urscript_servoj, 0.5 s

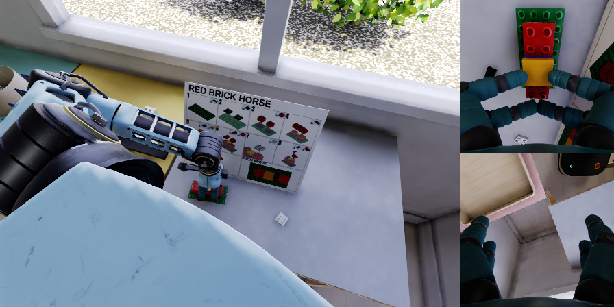R joints 55 128 -40 127 -61 93 99, 258 -441 449, 0 0 -100, 0 100 0, 112, tips 19 -66 131, 19 66 131, -19 66 131, -19 -66 131. L joints 17 68 -67 123 -134 67 88, 263 254 57, -5 -2 -100, 86 50 -5, 19, tips 19 18 110, 19 -18 109, -19 -7 104, -19 6 104. Torso joints 825. Base. Head 40 60. Camera 101 42 728, 38 32 -87, 64 -77 0
servoj([0.9569, 2.2403, -0.6998, 2.2184, -1.0610, 1.6226, 1.7260]) # right
rq_move(0) # right
set_thumb([0.019, -0.066, 0.131]) # right
set_index([0.019, 0.066, 0.131]) # right
set_middle([-0.019, 0.066, 0.131]) # right
set_ring([-0.019, -0.066, 0.131]) # right
servoj([0.3040, 1.1899, -1.1662, 2.1407, -2.3412, 1.1763, 1.5376]) # left
rq_move(210) # left
set_thumb([0.019, 0.018, 0.110]) # left
set_index([0.019, -0.018, 0.109]) # left
set_middle([-0.019, -0.007, 0.104]) # left
set_ring([-0.019, 0.006, 0.104]) # left
set_torso([0.825])
set_base([0.000, 0.000, 0.0000])
set_head([0.6982, 1.0481])

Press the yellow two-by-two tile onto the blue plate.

servoj([0.9536, 2.2369, -0.6937, 2.2167, -1.0601, 1.6255, 1.7296]) # right
servoj([0.2950, 1.1757, -1.1728, 2.1108, -2.3525, 1.1542, 1.5291]) # left
rq_move(244) # left
set_thumb([0.019, 0.005, 0.101]) # left
set_index([0.019, 0.001, 0.095]) # left
set_middle([-0.019, -0.001, 0.099]) # left
set_ring([-0.019, 0.001, 0.099]) # left
set_base([0.000, 0.000, -0.0002])
